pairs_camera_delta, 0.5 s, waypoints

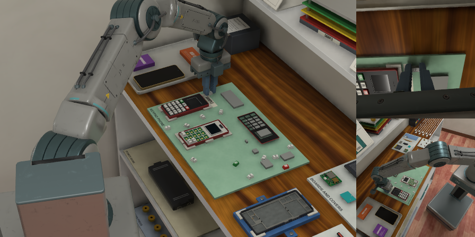R 95 -87 1787, 0 78 63, 87 -31 39, 13. Base. Camera 1094, 0 -77 -64

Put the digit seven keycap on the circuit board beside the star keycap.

position x=-16 y=+10 z=-52 rotation rx=+0.0 ry=+17.7 rz=+14.6 grip=-3 | base forward=+0 left=+0 turn_left=+0.0
